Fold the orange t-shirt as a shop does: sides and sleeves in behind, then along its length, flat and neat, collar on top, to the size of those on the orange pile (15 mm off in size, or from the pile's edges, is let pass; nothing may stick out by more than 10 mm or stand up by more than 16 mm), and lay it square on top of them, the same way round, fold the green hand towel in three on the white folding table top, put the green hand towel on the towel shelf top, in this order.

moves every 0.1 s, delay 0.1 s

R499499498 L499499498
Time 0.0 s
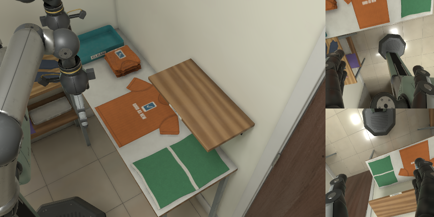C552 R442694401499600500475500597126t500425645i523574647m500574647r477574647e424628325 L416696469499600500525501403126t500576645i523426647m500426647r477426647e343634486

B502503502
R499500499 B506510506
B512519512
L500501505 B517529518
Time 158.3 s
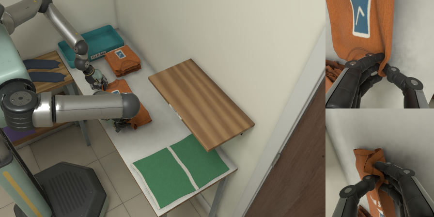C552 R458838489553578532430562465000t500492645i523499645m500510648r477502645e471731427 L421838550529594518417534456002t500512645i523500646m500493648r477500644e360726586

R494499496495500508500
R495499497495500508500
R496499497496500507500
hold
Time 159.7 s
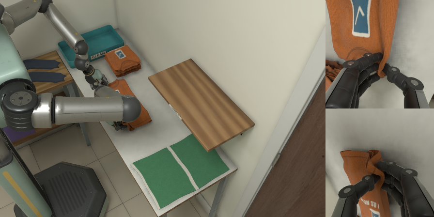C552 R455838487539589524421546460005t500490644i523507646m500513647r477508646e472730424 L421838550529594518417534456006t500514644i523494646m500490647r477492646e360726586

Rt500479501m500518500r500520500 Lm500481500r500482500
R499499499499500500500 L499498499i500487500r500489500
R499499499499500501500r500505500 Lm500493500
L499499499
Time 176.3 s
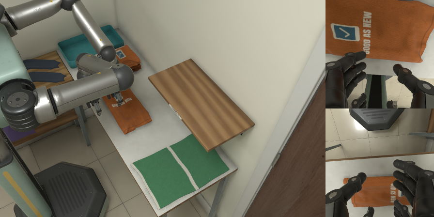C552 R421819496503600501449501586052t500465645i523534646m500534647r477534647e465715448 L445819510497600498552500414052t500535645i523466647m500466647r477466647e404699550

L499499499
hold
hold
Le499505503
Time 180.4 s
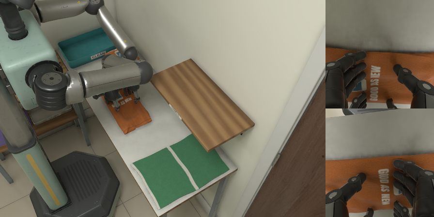C552 R440840518502600504451498587052t500465645i523534646m500534647r477534647e482729469 L465839531496600500549502413052t500535645i523466647m500466647r477466647e426717568

hold
hold
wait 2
L500500501
hold
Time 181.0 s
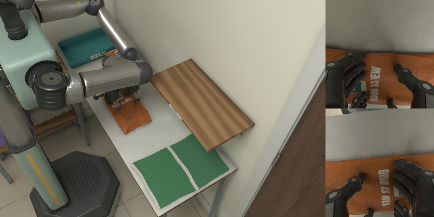C552 R440841518502600504451497587052t500465645i523534646m500534647r477534647e482729469 L464840531496600500549502413052t500535645i523466647m500466647r477466647e426718568

L499499500
hold
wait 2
R499500500 L499501499
R499501500 L499502499
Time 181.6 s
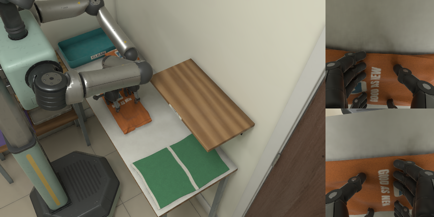C552 R440841518502600504451497587052t500465645i523534646m500534647r477534647e482729469 L465840532496600500549502413052t500535645i523466647m500466647r477466647e426718568

R499502499 L499502500
R499502499 L499501500
R499502499 L499502500
R499502500 L499502499
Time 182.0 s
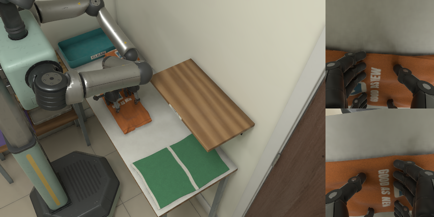C552 R440842518502600504451497587052t500465645i523534646m500534647r477534647e482730469 L464841532496600500549502413052t500535645i523466647m500466647r477466647e426719568

R499502500 L499502499
R499502500 L499502500
L499502500
R499501499
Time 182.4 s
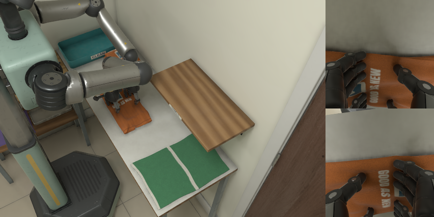C552 R440843518502600504451497587052t500465645i523534646m500534647r477534647e482731469 L464842532496600500549502413052t500535645i523466647m500466647r477466647e426719568

Lt500501500
Ri500500501
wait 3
R499502500t500502500i500498500m500498500r500498500 Lt500498500i500502500m500502500r500502500
R498502502t500505500i500494500m500495500r500495500 L497502502t500495500i500505500m500505500r500505500
R497501504 L496502505
R496501505t500505500i500495500m500495500r500495500 L496501506i500505500m500505500r500505500
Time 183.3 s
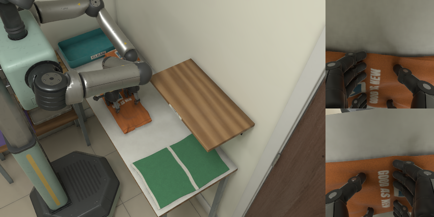C552 R440843518502600504451497587049t500465645i523532647m500532647r477532647e482731470 L464842532496600500549502413050t500535645i523468647m500467647r477467647e425720568

R496502504t500505500i500494500m500495500r500495500 L496502505t500495500i500505500m500505500r500505500
R497502504t500505500i500495500m500495500r500495500 L496502505t500495500i500505500m500505500r500505500
R497501503t500505500i500495500m500495500r500495500 L496502505i500505500m500504500r500505500
R497501503t500505500i500495500m500495500r500495500 L496502504t500495500i500505500m500504500r500505500
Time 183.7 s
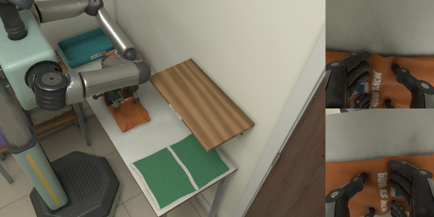C552 R439843520502600504451498587039t500469645i523525647m500526646r477526646e480731471 L463842533496600500549502413040t500531645i523474647m500474646r477474647e425719570

R497502503t500505500i500495500m500495500r500495500 L496501504t500495500i500505500m500504500r500505500
R497502503t500505500i500495500m500495500r500495500 L496502505t500495500i500505500m500504500r500505500
R497501503t500505500i500496500m500496500r500496500 L497502504t500495500i500505500m500504501r500505500
R498501503t500505500i500496500m500496500r500496500 L497502504t500495500i500505500m500503501r500505500
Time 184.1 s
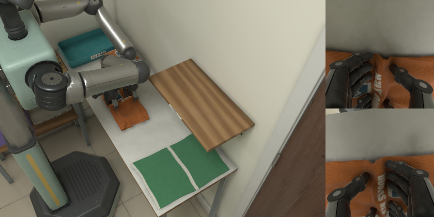C552 R438843521502600504451498587030t500473645i523519646m500520646r477521646e480732473 L463842535496600500549501413031t500528645i523479647m500479646r477479646e424719571

R498502503t500505500i500496500m500496500r500496500 L496502504t500495500i500505500m500504500r500505500
R498501502t500505500i500496500m500496500r500496500 L496502504t500495500i500505500m500505500r500505500
R498501502t500505500i500496500m500496500r500496500 L497502504t500495500i500505500m500504500r500505500
R498502502t500505500i500496500m500496500r500496500 L497502503i500505500m500504500r500505500
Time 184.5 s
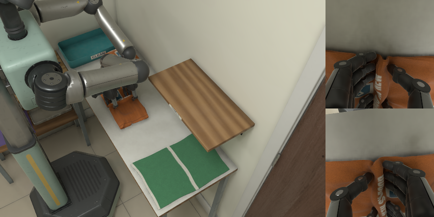C552 R437843523502600504451498587019t500478645i523514646m500514646r477515646e479732474 L462842536496600500549501413021t500523645i523485647m500485646r477486647e423719572

R498501502t500505500i500496501m500496501r500496501 L497502503t500496500i500505500m500504500r500505500
Rt500505500i500497501m500496501r500496501 Lt500496500i500505500m500504500r500505500
R499502500t500505500i500496500m500495500r500495500 Lt500496500i500506500m500504500r500505500
Rt500505500i500495500m500494500r500494500 Lt500495500i500506500m500504500r500505500
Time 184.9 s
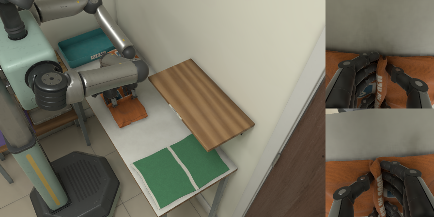C552 R437843523502600504451498587010t500483645i523509647m500510647r477510647e478732474 L462842537496600500549502413013t500520645i523491647m500489646r477491647e423719573

Rt500503500i500495500m500494500r500494500 Li500506500m500504500r500506500
R500502499t500501499i500495500m500493499r500494499 Lt500501500i500506500m500505500r500506500
R500502499t500501499i500494500m500495499r500493499 Lt500501500m500505500
Rt500506498i500498499m500496498r500497499 L498502500i500503499m500506500r500504499
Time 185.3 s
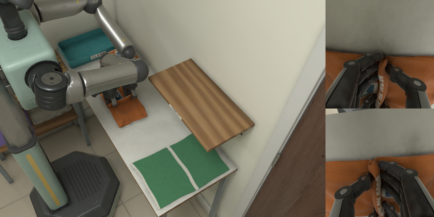C552 R437843524502600504451497587007t500483646i523505647m500507648r477505647e478732474 L462842537496600500549502413009t500518645i523497647m500492647r477496647e423719573

Rt500511496i500497498m500494497r500496498 Lt500499500m500506500
Rt500516494i500495496m500492496r500494496 Lt500498499i500502499m500502499
Rt500516494i500494497m500491496 L499502499t500492498i500504499m500504498r500505498
Lt500487496i500506498m500506497r500507497
Lt500486495i500507497m500508497r500508497
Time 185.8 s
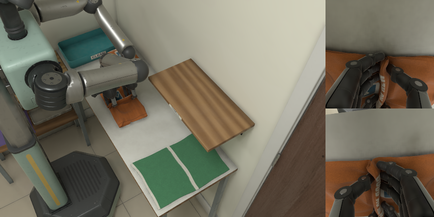C552 R437843524502600504451497587005t500484645i523503646m500506647r477502646e478732474 L461842537496600500549502413007t500520645i523500647m500495647r477498647e423718573

R500501499 Lt500487495i500505497r500507497
Lt500487495
Lm500508496
hold
R500499500 L498500501
R498495503 L496496504501500500500
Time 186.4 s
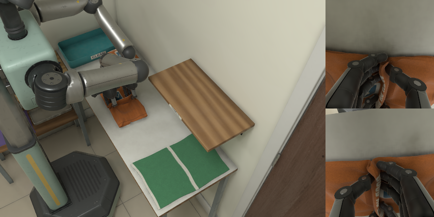C552 R437843524502600504451497587005t500484645i523503646m500507647r477503646e478732474 L461842537496600500549502413005t500517645i523505645m500494647r477501646e423718573

R497490506 L495492507
R495485508500500501500 L494488509501500501500
R493483509 L494485509
R493482510501500500500 L494482510501500501500
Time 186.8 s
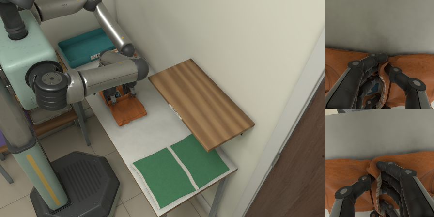C552 R436839526501600504451497587005t500485645i523502646m500507648r477502646e478730476 L460839540495600501549503413005t500516644i523505644m500494647r477502646e422716575

R493481511502500500500 L493481510502500501500
R492480511502500501500 L492480511502500502500
R492479511502500501500 L492479512502500502500
R492478512503500501500 L492478512502500502500
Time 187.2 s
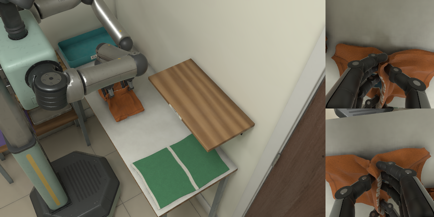C552 R433831531501600506451495587005t500485645i523502646m500507648r477502646e477726478 L457831545494600503549506413005t500516644i523505644m500494647r477502646e420709579

R491476513503500501500e498487506 L492476512502500502500
R491476512503500501500e498486506 L492475511502500502500
R492475511 L493474511502500502500
R493475511502500501500 L493475511502500502500
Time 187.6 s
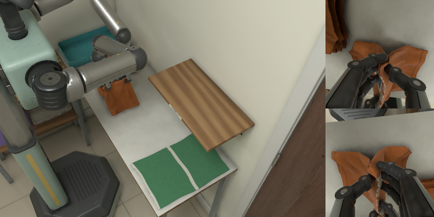C552 R430822536499600510451491587005t500485645i523502646m500507648r477502646e477721480 L454822550492599506548509413005t500516644i523505644m500494647r477502646e416701583

R493474511503500501500 L493474511502500502500
R493474510502500501500 L493474510502500502500
R494474509502500501500 L494474508502500502500
R496475507502500501500e499483503 L496475507
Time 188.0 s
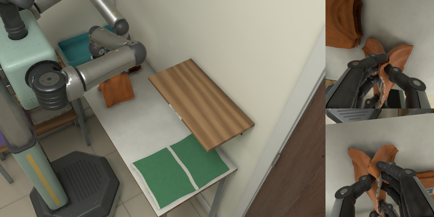C552 R427810542498599514452487587005t500485645i523502646m500507648r477502646e476715482 L451810556489599509548513413005t500516644i523505644m500494647r477502646e413693585

R497476505e499475502 L497475505501500501500e494481500
R497477503e497474503 L498476503e494481500
R498477503e496478503 L499477503500500500500
R499479503499500500500e497482502 L499479502
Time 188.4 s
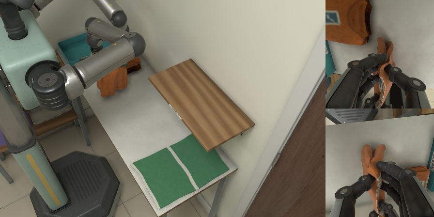C552 R426799545497599515452485586005t500485645i523502646m500507648r477502646e475705483 L450799559488599511548515414005t500516644i523505644m500494647r477502646e409685586

R499480502e497480501 L499480502
R500483501e496480501 L500483501499500500500
R500487500e497485500 L500487500
R500493499 L500493499
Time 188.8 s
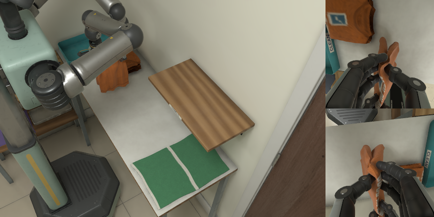C552 R425791547497599514452486586005t500485645i523502646m500507648r477502646e474696484 L449791560488599510548514413005t500516644i523505644m500494647r477502646e406680587

hold
L500499498
R500499498500500499500
hold
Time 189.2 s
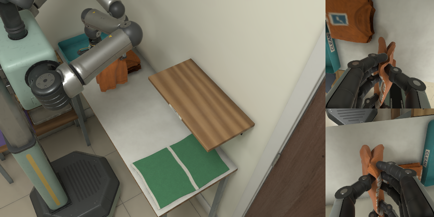C552 R425789547497599514452486586005t500485645i523502646m500507648r477502646e473695484 L450790560488599509548514413005t500516644i523505644m500494647r477502646e405679587

hold
hold
hold
L500499498
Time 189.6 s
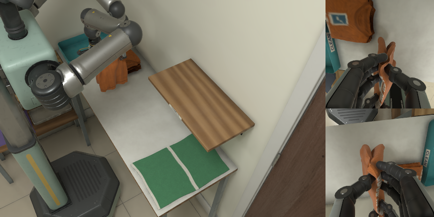C552 R425789547498599514452486586005t500485645i523502646m500507648r477502646e473694484 L450789560488599509548514413005t500516644i523505644m500494647r477502646e405679587

hold
hold
hold
hold
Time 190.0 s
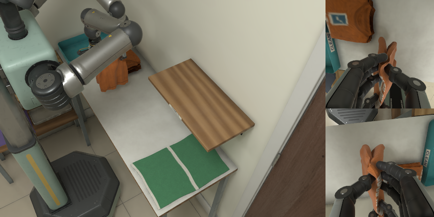C552 R425789547498599514452486586005t500485645i523502646m500507648r477502646e473694484 L450789560488599509548514413005t500516644i523505644m500494647r477502646e405679587

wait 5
R500499499
hold
hold
hold
hold
R501493499500497500500 L500493501500498499500
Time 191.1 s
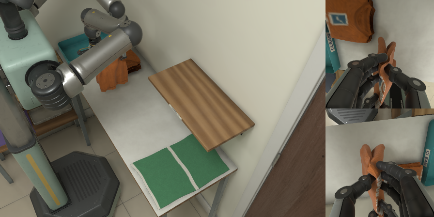C552 R426789547498599514452486586005t500485645i523502646m500507648r477502646e473694484 L450789560488599509548514413005t500516644i523505644m500494647r477502646e405679587

R503486499500495499500 L501486504500495499500
R504483499500493499500 L501483505500493499500
R504484499499492499500 L500484506500492498500
R506488499499492498500 L500488506500491498500
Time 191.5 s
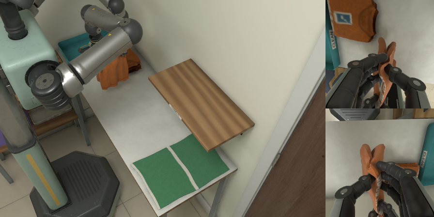C552 R427784547497599514444487582005t500485645i523502646m500507648r477502646e473691483 L450784562489599508555513417005t500516644i523505644m500494647r477502646e403677589

R506492500500491498500 L500492506500491499500
R507494500500490499500 L500494508500490499500
R508495500499489499500 L501495508500489498500
R508496500499489498500 L500495508499488498500
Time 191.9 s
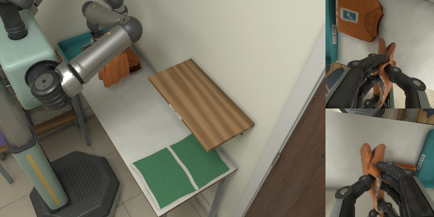C552 R430781548498599513435489575005t500485645i523502646m500507648r477502646e474688482 L450781565490599507565512425005t500516644i523505644m500494647r477502646e399676591

R507496500500488498500 L499495509499488499500
R508496500500488498500 L499496509500488499500
R509497500500488498500 L499497508500488498500
R509497500500487499500 L499498508500487498500
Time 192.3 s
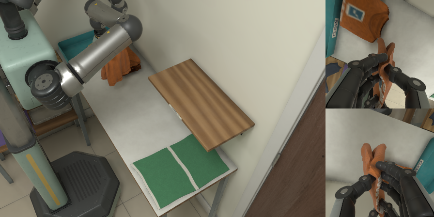C552 R434780548498599512421492560004t500486645i523502645m500507648r477502646e474686481 L451780570492600504579509440005t500516644i523505644m500494647r477502646e395676594

R509498500499487499500 L499498508500487498500
R510498500499487498500e498493499 L498498507500487498500
R510498501500486498500 L497498506499486498500
R509498502500487498500 L497498505499486499500
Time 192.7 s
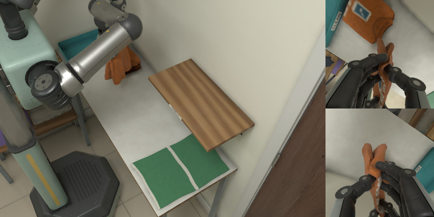C552 R439779549498599510410494543004t500486645i523501645m500508648r477502646e474683480 L450779574494600502590506457005t500516644i523505644m500494647r477502646e391678597

R510499502499487498500 L497499505500486499500
R510499502499486499500 L497500505500487499500
R511499502499486499500 L497499505499487499500
R510499502500487499500 L498499504499486499500
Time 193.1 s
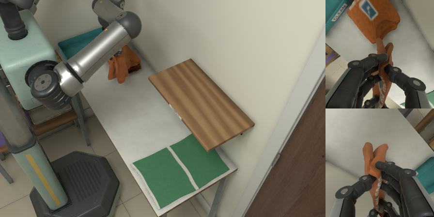C552 R443779551498600509403496523004t500486645i523501645m500508648r477502646e473682480 L449779577496600500597504476004t500516644i523505644m500494647r477502646e388680600

R509499502500487499500 L497499503499486499500e495501503
R510499502499487499500 L497499503499487499500
R510499502499487499500 L498498503500488499500
R510499502500488499500 L498499503500488499500
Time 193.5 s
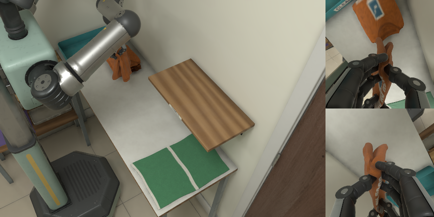C552 R448779552498600507400497503004t500486645i523501645m500508648r477502646e472680480 L448779579497600498600503496004t500516644i523505644m500494647r477502646e385680602

R509499502500488499500 L498499503499488499500
R509498503499489499500 L497499502499488499500
R509499503499489499500 L497499502500489499500
R508499502500490499500 L498499502500490499500
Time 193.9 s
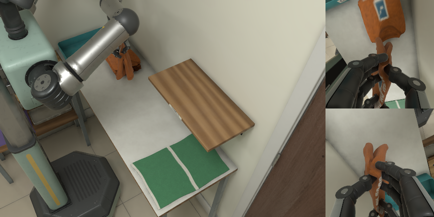C552 R452779554498600506401498488004t500486645i523501645m500508648r477502646e471679481 L448779580499600496599501512004t500516644i523506644m500494647r477502646e382682604

R507499501500490499500 L498499501499490500500
R507499501500491499500e494496504 L498499500499491500500
R507499502500492499500 L499499500500492499500
R506499502499493499500 L498499500500492499500
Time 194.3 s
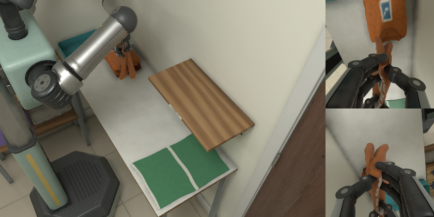C552 R455779555498600505404499473004t500486645i523501645m500508648r477502646e469678482 L447779581500600496596501527004t500516644i523506644m500494647r477502646e380683605

R504499501499494500500 L498499500500493499500
R502499499500496500500 L499499500500496500500
R502499498
R501499498
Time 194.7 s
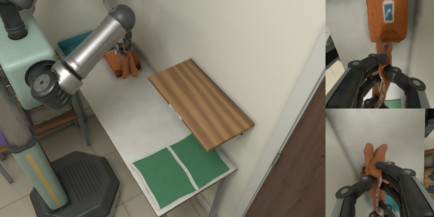C552 R457779556498600504407500464004t500486645i523501645m500508648r477502646e468677483 L447779582502600495593500536004t500516644i523506644m500494647r477502646e378684606

hold
hold
hold
R500499498 L500499498
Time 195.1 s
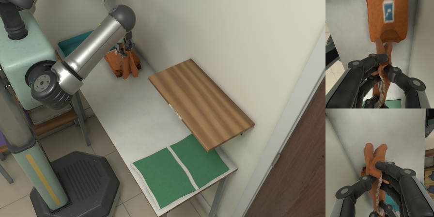C552 R457779556498600505407500464004t500486645i523501645m500508648r477502646e468677483 L447779582502600496593500536004t500516644i523506644m500494647r477502646e378684606

R501499496 L501499497 B500500502
R501499495500501500500 L502499496500501500500 B501500503
R502499495 L503498495 B501500504
R503499494500501500500 L504499495500501500500 B501500506
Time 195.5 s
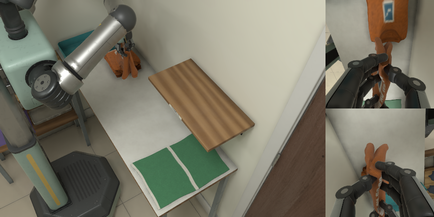C552 R458779556498600504406500465004t500486645i523501645m500508648r477502646e468677483 L447779582502600495594500535004t500515644i523506644m500494647r477502646e379684606

R503500492500501500500 L504499494500501500500 B501501507
R503499491500502500500 L505499492500502499500 B501501509
R504499491500502500500 L506499492500502499500 B502500510
R505499490500502500500 L507499491500502500500 B502500511
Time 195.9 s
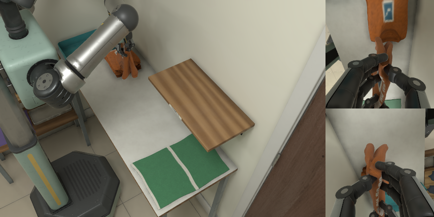C552 R457779556498600504406500465004t500486645i523501645m500508648r477502646e470677483 L447779582502600495594500535004t500515644i523506644m500494647r477502646e378684606

R507499488500503500500 L509498489500502500500 B502501512
R507499487500503500500 L509499488500503500500 B502501513
R506499487500503500500 L509499488500503500500e516496492 B503501515
R507499486500503500500 L510499488500503500500e516496492 B503501516
